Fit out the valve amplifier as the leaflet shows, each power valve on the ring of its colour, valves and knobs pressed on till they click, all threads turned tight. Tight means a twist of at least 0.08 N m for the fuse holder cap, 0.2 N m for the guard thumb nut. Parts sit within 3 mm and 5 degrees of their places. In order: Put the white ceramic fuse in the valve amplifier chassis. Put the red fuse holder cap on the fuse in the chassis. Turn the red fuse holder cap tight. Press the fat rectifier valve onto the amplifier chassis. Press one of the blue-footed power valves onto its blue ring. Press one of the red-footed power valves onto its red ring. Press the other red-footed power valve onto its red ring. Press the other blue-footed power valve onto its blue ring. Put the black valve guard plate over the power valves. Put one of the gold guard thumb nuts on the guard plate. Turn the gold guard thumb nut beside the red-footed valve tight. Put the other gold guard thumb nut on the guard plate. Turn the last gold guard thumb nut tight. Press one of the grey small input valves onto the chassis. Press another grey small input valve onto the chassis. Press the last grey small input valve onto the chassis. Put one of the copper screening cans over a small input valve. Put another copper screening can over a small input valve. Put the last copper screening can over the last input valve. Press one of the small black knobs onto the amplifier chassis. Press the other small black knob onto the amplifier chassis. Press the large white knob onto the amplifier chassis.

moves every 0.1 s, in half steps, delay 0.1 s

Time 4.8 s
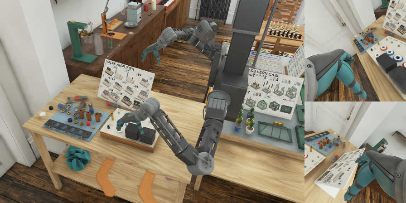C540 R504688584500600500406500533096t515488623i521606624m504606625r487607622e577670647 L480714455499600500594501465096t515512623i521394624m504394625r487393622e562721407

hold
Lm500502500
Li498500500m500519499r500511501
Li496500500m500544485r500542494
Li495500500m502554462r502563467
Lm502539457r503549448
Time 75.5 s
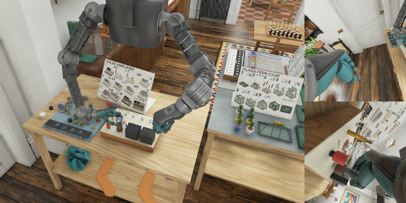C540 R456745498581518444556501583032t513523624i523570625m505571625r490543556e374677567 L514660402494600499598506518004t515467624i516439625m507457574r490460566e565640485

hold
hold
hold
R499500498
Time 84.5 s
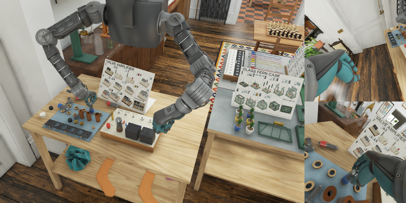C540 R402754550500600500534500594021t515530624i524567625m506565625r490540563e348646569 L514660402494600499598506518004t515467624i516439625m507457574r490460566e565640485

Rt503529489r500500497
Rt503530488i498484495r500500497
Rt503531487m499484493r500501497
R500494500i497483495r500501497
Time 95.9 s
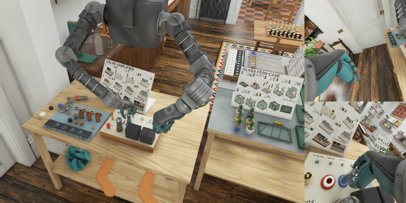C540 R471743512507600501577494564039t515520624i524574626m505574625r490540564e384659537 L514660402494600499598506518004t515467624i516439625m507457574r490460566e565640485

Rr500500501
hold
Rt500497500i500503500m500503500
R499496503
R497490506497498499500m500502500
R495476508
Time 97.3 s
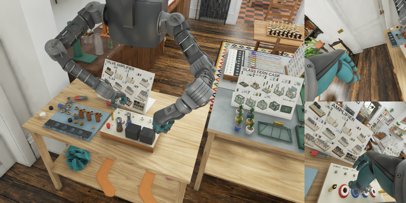C540 R453735527503600502563497577044t515517624i524577626m506576625r490540566e369651543 L514660402494600499598506518004t515467624i516439625m507457574r490460566e565640485

R405538579504470507500
R405538579502470508500
R406538581502472508500
R406536581502472508500
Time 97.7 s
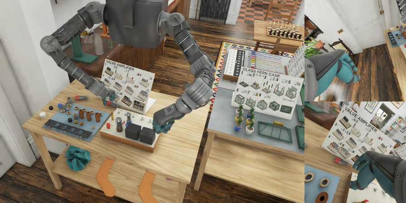C540 R433743544497600504546498589044t515517624i524577626m506576625r490540566e360650552 L514660402494600499598506518004t515467624i516439625m507457574r490460566e565640485

R406536581502470508500e467486538
R405538579502470508500e471488538
R407538578500472507500e472490542
R406536581500472507500e471500561
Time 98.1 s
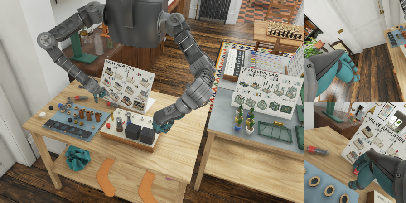C540 R413751560491600504526499596044t515517624i524577626m506576625r490540566e352648561 L514660402494600499598506518004t515467624i516439625m507457574r490460566e565640485

R406536581500470507500e471510580
R404536582501470509500e475512584
R408536580501472509500e479506582
R415532573500474507500e484502572
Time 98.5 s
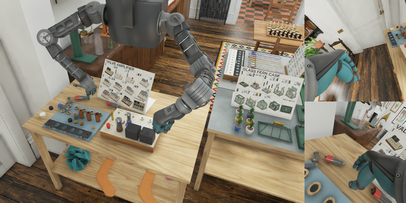C540 R393759577486599501505500600044t515517624i524577626m506576625r490540566e346648576 L514660402494600499598506518004t515467624i516439625m507457574r490460566e565640485

R427528564499478505500e488500563
R444522547499484505500e491498545
R463514531498488504500
R482508513
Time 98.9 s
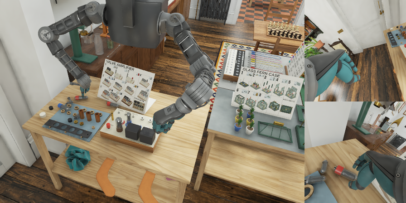C540 R379764589482598498491501600044t515517624i524577626m506576625r490540566e344648589 L514660402494600499598506518004t515467624i516439625m507457574r490460566e565640485

hold
R500500500
hold
hold
R501504502
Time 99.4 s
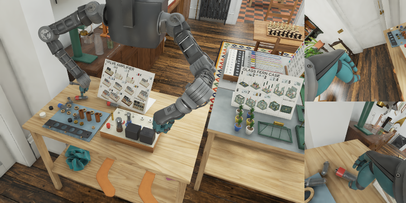C540 R377765590482598497489501599044t515517624i524577626m506576625r490540566e343648591 L514660402494600499598506518004t515467624i516439625m507457574r490460566e565640485

R504508502
R508516505
R509524504502502499500
R508528505
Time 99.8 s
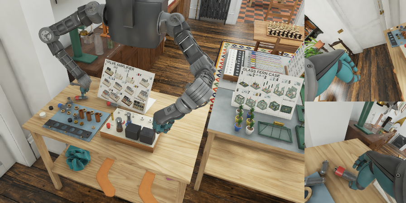C540 R378767591482598497489501599044t515517624i524577626m506576625r490540566e344649590 L514660402494600499598506518004t515467624i516439625m507457574r490460566e565640485

R505528501
R504522502
R500516500
hold
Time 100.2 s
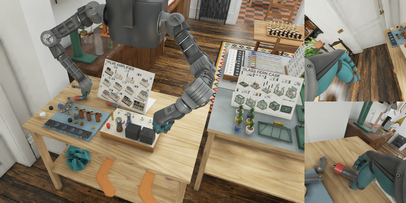C540 R379773591483598498490501600044t515517624i524577626m506576625r490540566e346653588 L514660402494600499598506518004t515467624i516439625m507457574r490460566e565640485

R500502500
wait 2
Rt500504500i500495500m500496500
Rt500505500i500494500m500495500
Ri500494500m500495500
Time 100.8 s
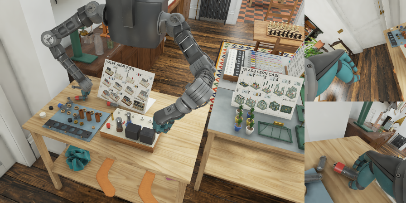C540 R379773591483598498490501600042t515518624i524575626m506576625r490540566e347654587 L514660402494600499598506518004t515467624i516439625m507457574r490460566e565640485

Rt500504500i500494500m500495500
Ri500494500m500495500
Rt500503500i500494499m500495500
Rt500503500i500493499m500495500
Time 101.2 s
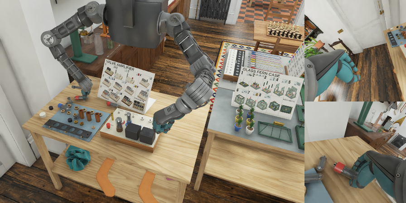C540 R379773591483598498490501600030t515523624i524567626m506569625r490540566e347654587 L514660402494600499598506518004t515467624i516439625m507457574r490460566e565640485

Rt500499500i500499500m500495500
Rm500495500
Rt501512498i499494498m500496498
Rt502529492i498486496m500490495r500500497
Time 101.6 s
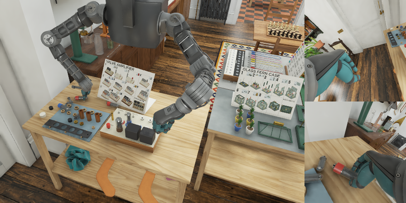C540 R379773591483598498490501600028t515522624i524565626m506563626r490540566e347654587 L514660402494600499598506518004t515467624i516439625m507457574r490460566e565640485

Rt504541484i497481493m499484492
Rt504540483i497480492m499482491r500500497
Rt505540483i496479492m499480491r500500497
hold
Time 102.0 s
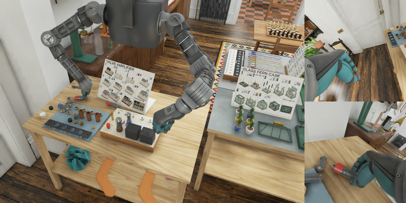C540 R379773591483598498490501600023t515526624i524563625m506564625r490540563e347654587 L514660402494600499598506518004t515467624i516439625m507457574r490460566e565640485

Rr500500497
Rt505540482r500501497
hold
R500496500
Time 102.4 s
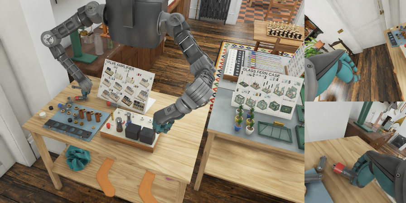C540 R379773591483598498490501600023t515525624i522563625m507563625r490541559e347654587 L514660402494600499598506518004t515467624i516439625m507457574r490460566e565640485

R500488500r500501498
R506474494501500497500
R514460485501502490500
R529450467500506481500
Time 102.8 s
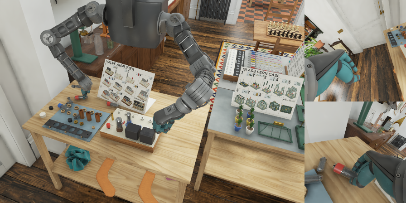C540 R380770591483599498490501600023t515526624i522564625m507563625r490542556e346652588 L514660402494600499598506518004t515467624i516439625m507457574r490460566e565640485

R544444453502508471500
R560442437503510461500
R572442425501512455500
R578442419501514451500e494480485
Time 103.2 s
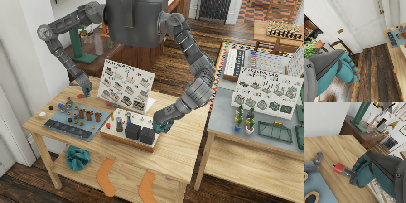C540 R389759582503600499496501600023t515526624i522564625m507563625r490542556e342646590 L514660402494600499598506518004t515467624i516439625m507457574r490460566e565640485

R580444420500514449500e497486483
R579446418497514448500e500494484
R580446420495514447500e504502484
R580446420495514447500
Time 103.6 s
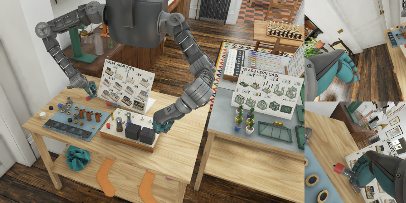C540 R407747565537593497506500600023t515526624i522564625m507563625r490542556e342643587 L514660402494600499598506518004t515467624i516439625m507457574r490460566e565640485

R580448420493514449500
R583450421493516449500
R581448422491516450500
R581448422489514451500
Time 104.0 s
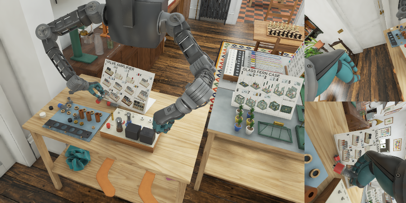C540 R425735548568573488516501599023t515526624i522564625m507563625r490542556e344646583 L514660402494600499598506518004t515467624i516439625m507457574r490460566e565640485

R584450422489514451500
R582454423488514452500
R580460427486514453500
R567480437486512460500
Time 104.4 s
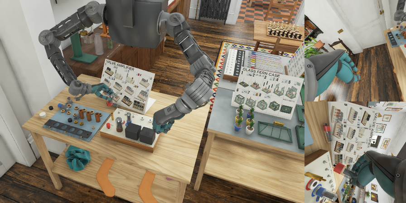C540 R443723531587544476526500597023t515526624i522564625m507563625r490542556e349654577 L514660402494600499598506518004t515467624i516439625m507457574r490460566e565640485

R557504450489510469500t503539483i499479492m498480490r500501499
R537538469492508479500e541544478
R520566483496504489500e540542481
R508576493i497481493
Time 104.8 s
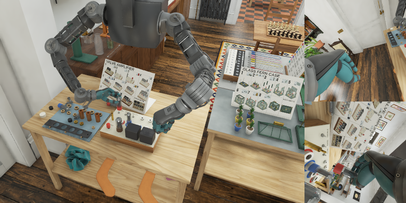C540 R456722520592520468533501594023t515526624i525563625m507563625r490543555e357664572 L514660402494600499598506518004t515467624i516439625m507457574r490460566e565640485

R503574498
R500558500 L500500500
R498540501t506540482i495482493m497479489
R498520501
